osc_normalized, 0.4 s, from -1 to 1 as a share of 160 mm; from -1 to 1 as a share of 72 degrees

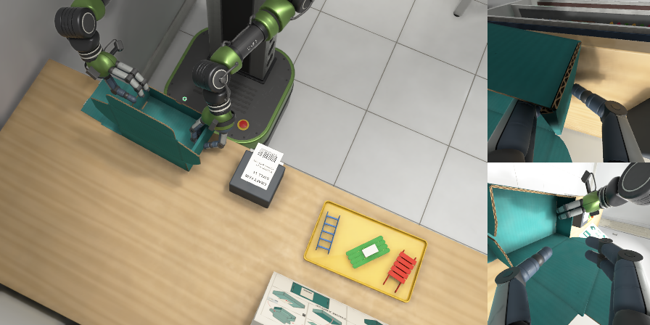R 485 -36 169, 14 87 -48, -18 49 85, 50, tips 0 -34 145, 12 33 147, -12 32 146. L 489 155 30, 44 -23 -87, 9 97 -21, 3, tips 0 11 142, 12 -9 144, -12 -11 144. Base. Camera 954 470 1489, -30 -12 -95, -43 90 2

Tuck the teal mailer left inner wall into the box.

[0.132, 0.571, -0.086, 0.018, -0.019, 0.064, 0.21, 0.000, 0.000, 0.000, 0.000, 0.000, 0.000, 0.000, 0.000, 0.000, 0.000, 0.000, 0.000, 0.000, 0.000, 0.000, 1.00, 0.000, 0.000, 0.000, 0.000, 0.000, 0.000, 0.000, 0.000, 0.000, 0.000, 0.000, 0.000]
